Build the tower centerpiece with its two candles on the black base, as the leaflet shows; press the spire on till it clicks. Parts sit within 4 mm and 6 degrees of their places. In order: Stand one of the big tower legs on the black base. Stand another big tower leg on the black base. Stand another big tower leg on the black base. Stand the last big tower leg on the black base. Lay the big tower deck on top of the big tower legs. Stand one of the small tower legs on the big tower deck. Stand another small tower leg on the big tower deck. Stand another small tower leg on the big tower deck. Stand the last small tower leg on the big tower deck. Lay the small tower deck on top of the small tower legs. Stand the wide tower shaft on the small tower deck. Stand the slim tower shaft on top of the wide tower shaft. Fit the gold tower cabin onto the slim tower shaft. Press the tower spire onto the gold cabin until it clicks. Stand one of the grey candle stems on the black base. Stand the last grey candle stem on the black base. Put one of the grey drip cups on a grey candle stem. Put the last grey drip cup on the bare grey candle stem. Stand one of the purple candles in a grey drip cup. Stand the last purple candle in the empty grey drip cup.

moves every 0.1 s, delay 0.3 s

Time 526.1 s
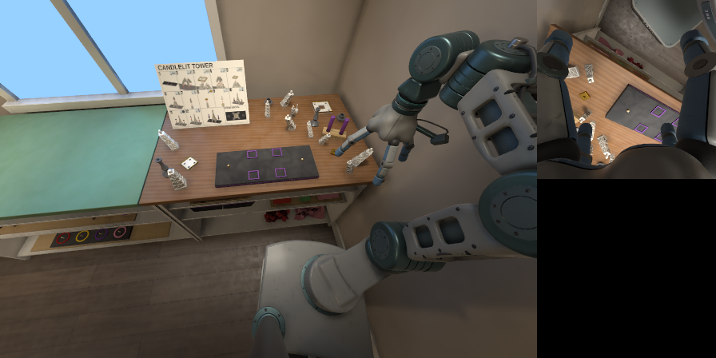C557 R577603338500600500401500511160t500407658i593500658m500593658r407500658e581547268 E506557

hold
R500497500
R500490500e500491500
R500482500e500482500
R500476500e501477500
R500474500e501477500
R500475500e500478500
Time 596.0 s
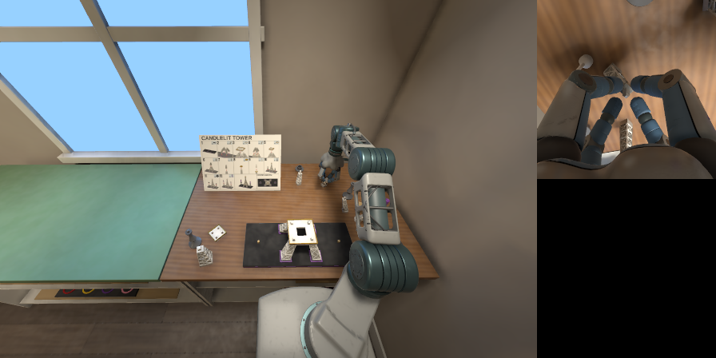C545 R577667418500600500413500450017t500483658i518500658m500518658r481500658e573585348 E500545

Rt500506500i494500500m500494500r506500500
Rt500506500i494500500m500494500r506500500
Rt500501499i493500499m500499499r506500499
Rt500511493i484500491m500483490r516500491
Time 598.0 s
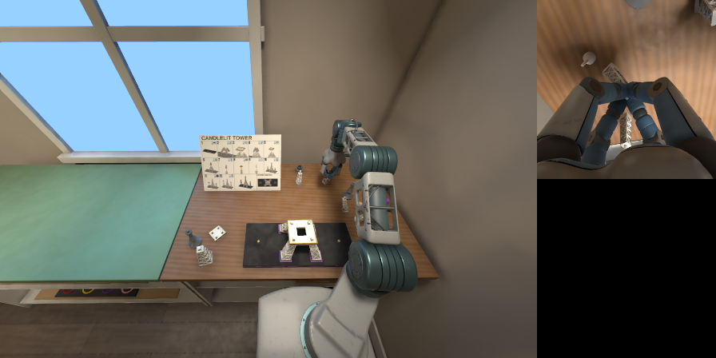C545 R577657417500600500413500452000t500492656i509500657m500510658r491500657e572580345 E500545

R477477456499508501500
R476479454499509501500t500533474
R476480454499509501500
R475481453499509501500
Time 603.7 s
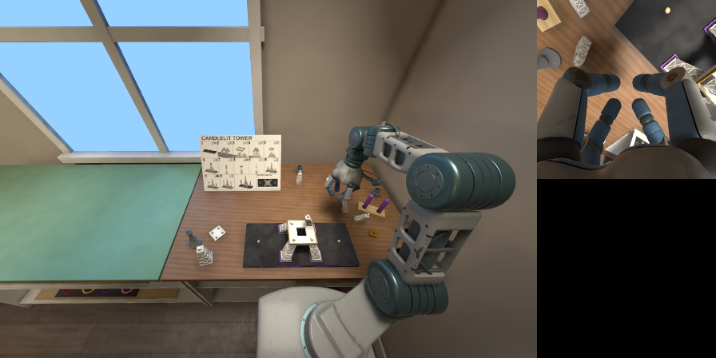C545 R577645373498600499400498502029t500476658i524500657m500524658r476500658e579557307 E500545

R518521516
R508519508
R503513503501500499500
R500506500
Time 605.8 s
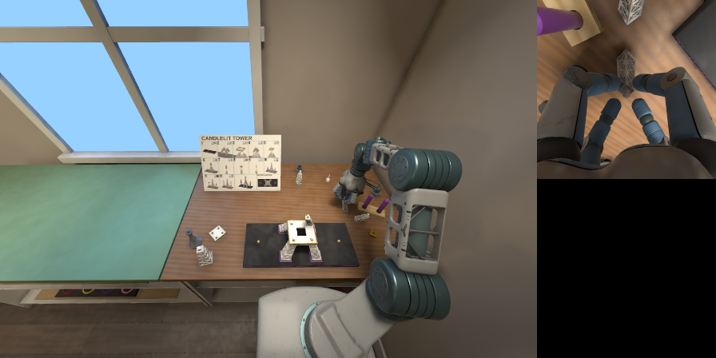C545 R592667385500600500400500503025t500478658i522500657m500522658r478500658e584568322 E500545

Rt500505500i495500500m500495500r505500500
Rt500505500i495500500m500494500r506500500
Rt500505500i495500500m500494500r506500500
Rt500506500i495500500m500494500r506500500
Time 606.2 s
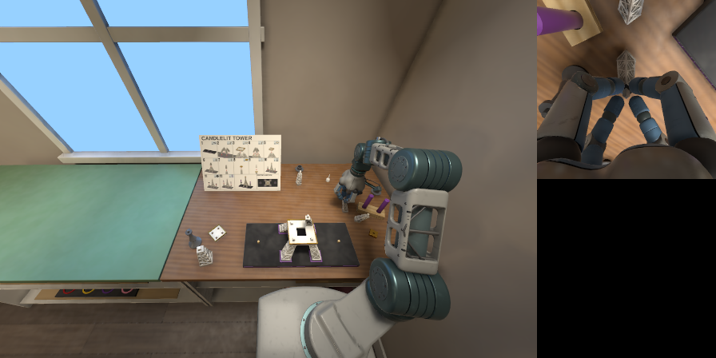C545 R592667385500600500400500503012t500485658i516500657m500516658r484500658e584568322 E500545

Rt500506500i495500500m500494500r506500500
Rt500502499i498500499m500497499r503500499
Rt500515490i478500485m500476484r523500484
Rt500528478i460500466m500459464r540500465
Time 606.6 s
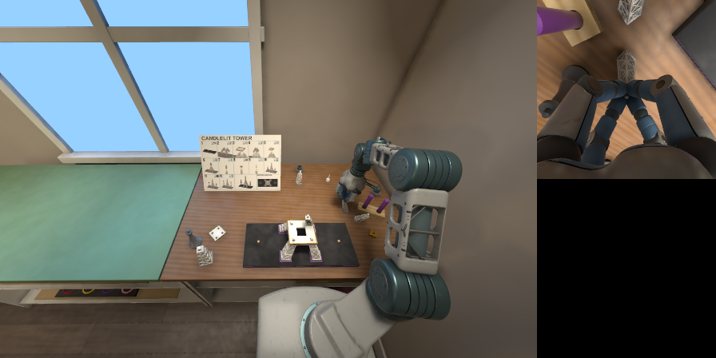C545 R592667385500600500400500503003t500489659i512500658m500512659r489500659e584568322 E500545

Rt500535469i452500451m500451448r548500449
Rt500534471i453500453m500452450r547500451
R500496500t500533472
R500492500t500533473r547500452
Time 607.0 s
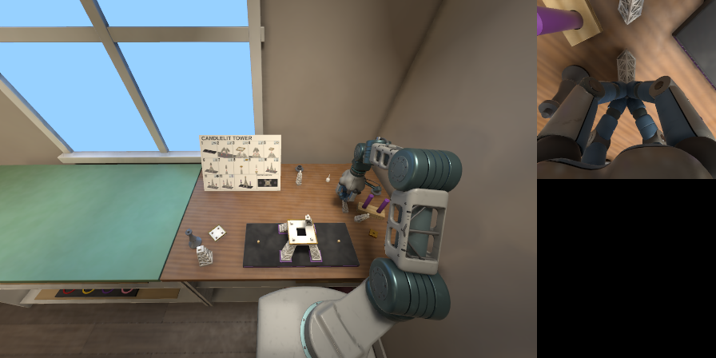C545 R592667385500600500400500503000t500491656i510500657m500510658r491500657e584568322 E500545

R500488500
R500486500
R500490500
hold
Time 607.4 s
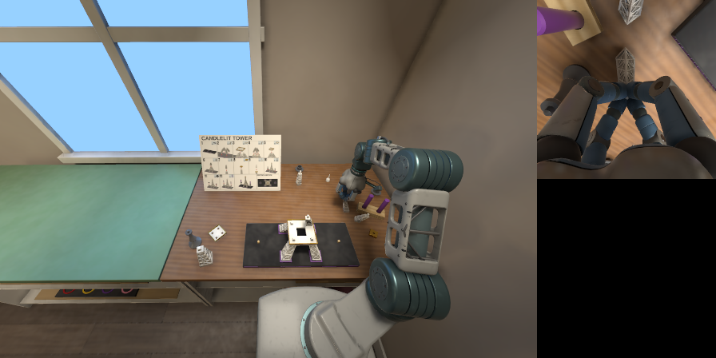C545 R592664385500600500400500503000t500491656i510500657m500510658r491500657e584567321 E500545

hold
hold
R500490499500503500500
R499480495500507500500
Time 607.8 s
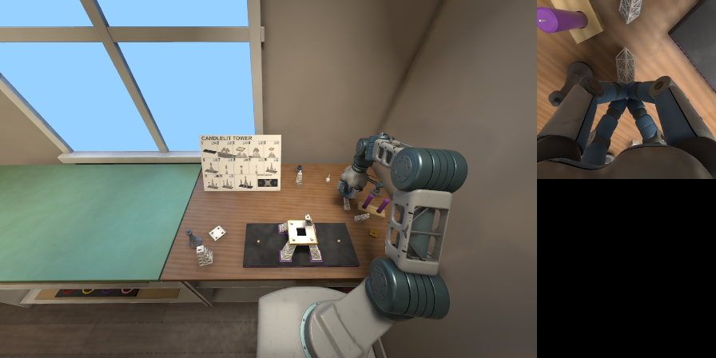C545 R592662385500600500400500503000t500491656i510500657m500510658r491500657e583566320 E500545

R496474483500513500500
R493473470500518500500
R487475462501521500500
R480479458501522500500
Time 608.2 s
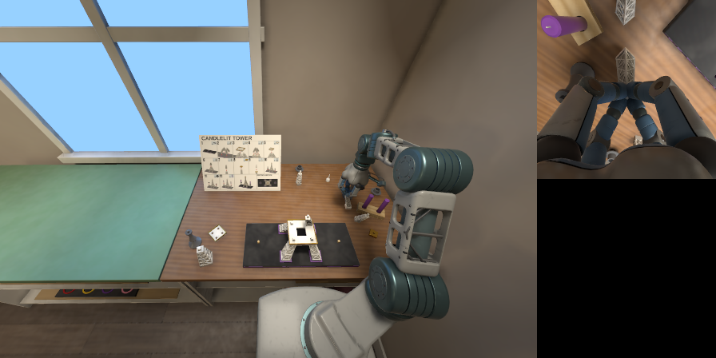C545 R591654380500600500401500517000t500491656i510500657m500510658r491500657e583562315 E500545

R476482457500523500500
R474483457500523501500t500532474m500452449
R471484458500523501500
R468484460500523501500
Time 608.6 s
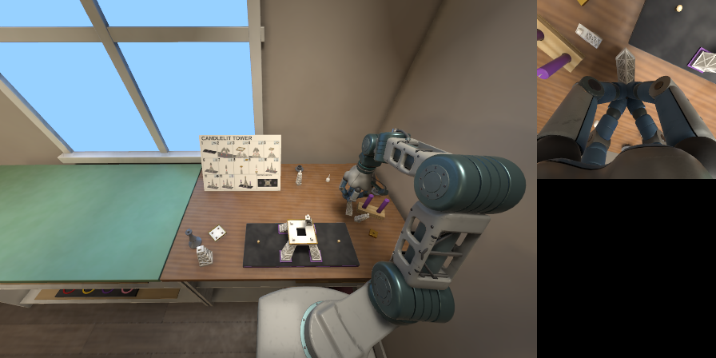C545 R582645363501600502412499548000t500491656i510500657m500510658r491500657e580554296 E500545

R464483465500522501500
R461483468499522501500
R457484472499523502500
R455484476500523502500
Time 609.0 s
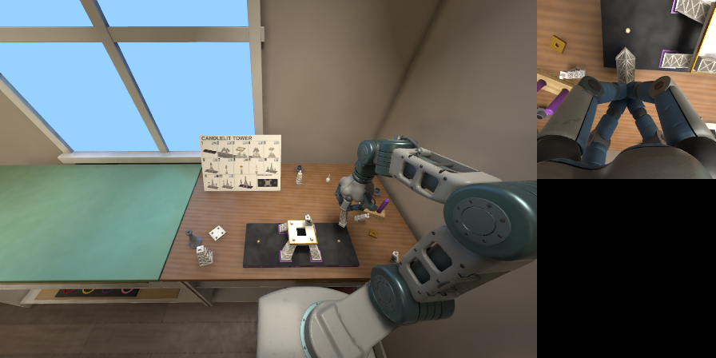C545 R568637347501600504433498574000t500491656i510500657m500510657r491500657e579551278 E500545

R453485479500523501500
R452486482500523501500
R451489486500522502500
R453492489500521502500
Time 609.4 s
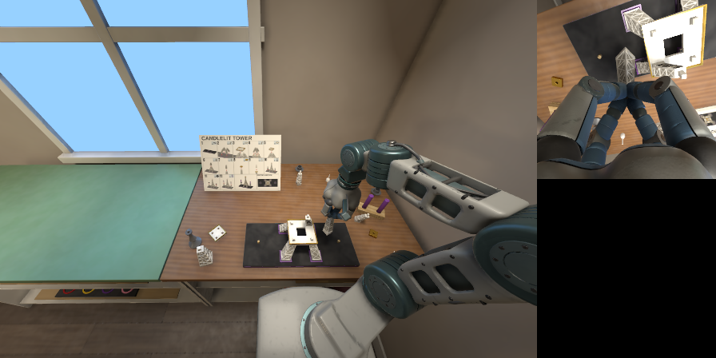C545 R549631337501600505463496593000t500491656i510500657m500510657r491500657e582552271 E500545

R461501493500518502500
R470511498500514501500
R483515500500510501500
R493515500500506501500
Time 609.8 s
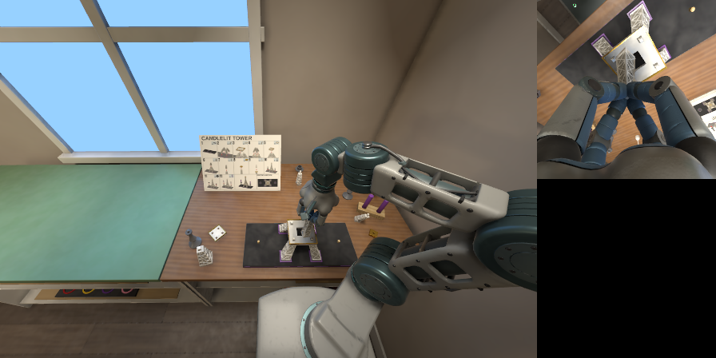C545 R533629333501600505488495599000t500491656i510500657m500510657r491500657e582553278 E500545

R499509500500503501500
R501503500
hold
hold
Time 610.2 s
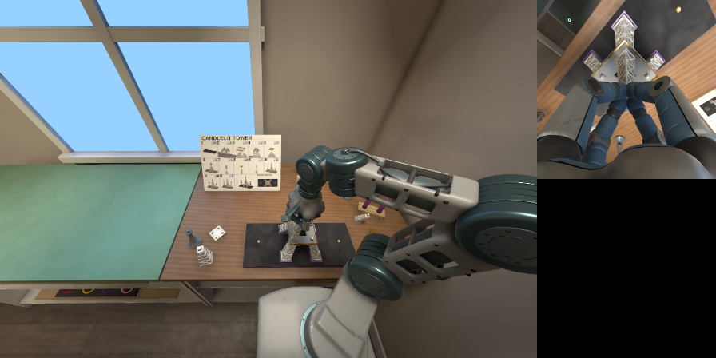C545 R528634333501600505499495600000t500491656i510500657m500510657r491500657e579552282 E500545

R500501500t500532475m500452448
R500503501
R500504501
R500503500
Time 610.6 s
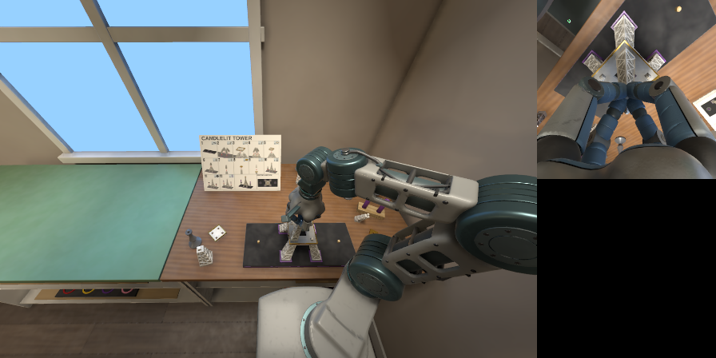C545 R529635333501600505499495600000t500491656i510500657m500509657r491500657e579552281 E500545

R500504499
R500505499
R500505500
R500504500
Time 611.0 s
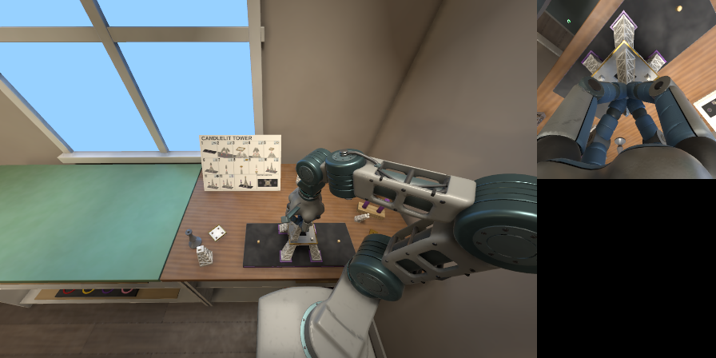C545 R529637333501600505499495600000t500491656i510500657m500509657r491500657e579552282 E500545

R500504500
R500504500
hold
hold
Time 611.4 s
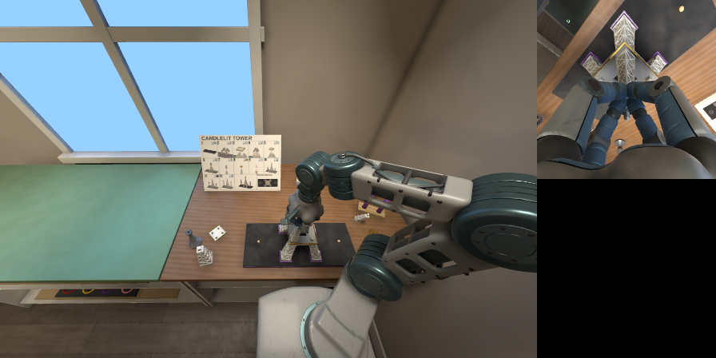C545 R529638333501600505499495600000t500491656i510500657m500509657r491500657e578552282 E500545

Rt500530477i455500455m500453451r546500454
Rt500516491i474500483m500473481r526500482
Rt500499500i501500500m500501500r499500500
Rt500498500i502500500m500502500r498500500
Rt500496500i504500500m500504500r496500500
Rt500494499i506500499m500507499r493500499
Rt500493500i507500500m500507499r492500499
Rt500496501i504500501m500504500r495500500
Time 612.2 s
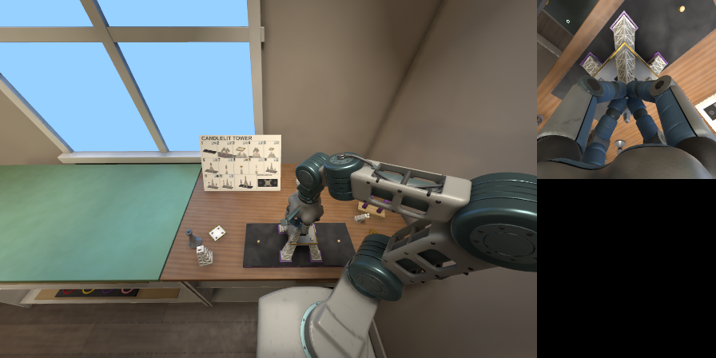C545 R529639333501600505499495600005t500488657i512500657m500512658r488500658e578552282 E500545

Rm500501500
R500494500
R500484500t500498500i501500500m500501500r499500500
R506475503500501500500t500493500i506500500m500506500r494500500
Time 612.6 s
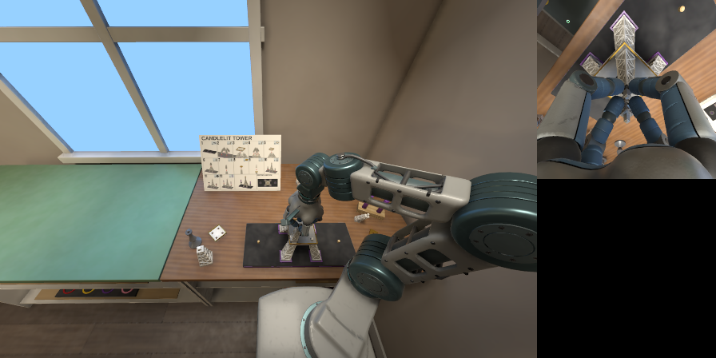C545 R529639333501600505499495600017t500482657i518500658m500518657r481500657e578552282 E500545

R516472506499502500500
R529481510499503500500
R541496514499504500500
R548508517499504500500
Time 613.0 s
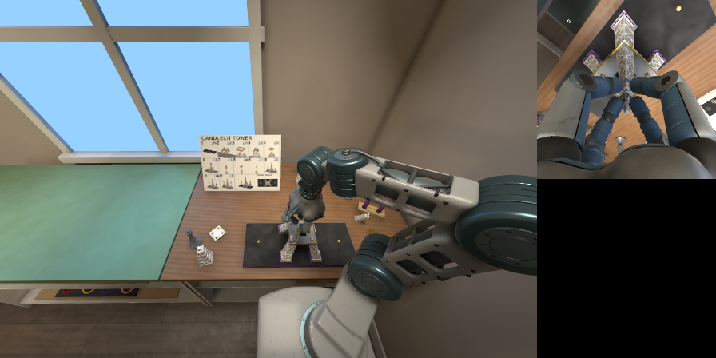C545 R531631333501600505500495600024t500478657i521500658m500521657r479500657e581553279 E500545

R549513518499504500500
R549514518500504500500
R548515517500504499500
R548515517500504499500
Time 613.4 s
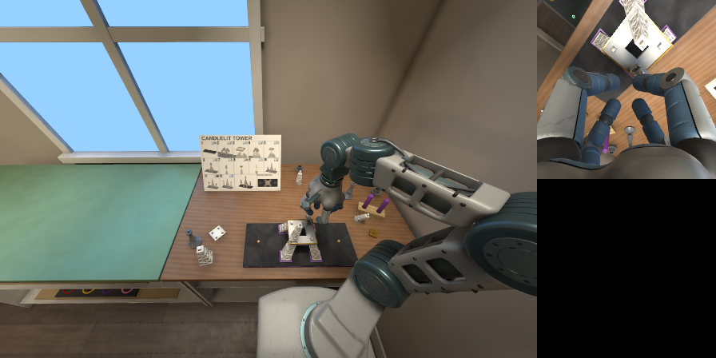C545 R551631341500600503506497600030t500475658i524500658m500524657r475500657e579552274 E500545

R548516518500504500500
R548517517500504500500
R548518517500504499500
R547518517500504499500
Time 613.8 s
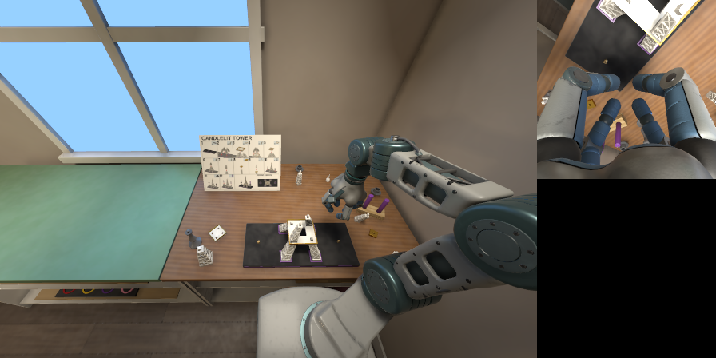C545 R569637347500600502511498599030t500475658i524500658m500524657r475500657e578551278 E500545

R546519518500504499500
R545519517500504499500
R544520516500503499500
R538521514500503499500e518511524
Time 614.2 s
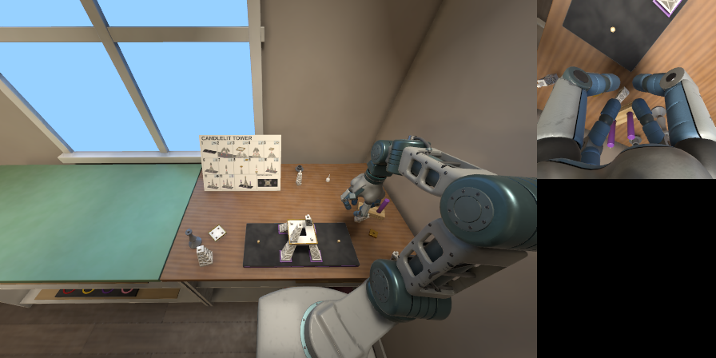C545 R590644354499600501517499599030t500475658i524500658m500524657r475500657e581552289 E500545

R529521512500503499500
R518519508500502500500
R508518504
R502513501500501499500
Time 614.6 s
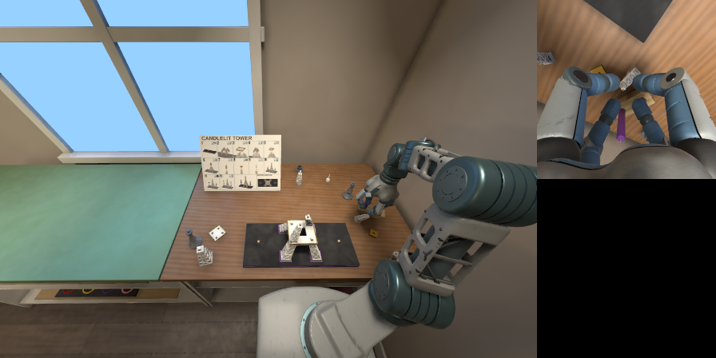C545 R608654361500600500522500597030t500475658i524500658m500524657r475500657e588556300 E500545

R500505500
hold
hold
R500501500
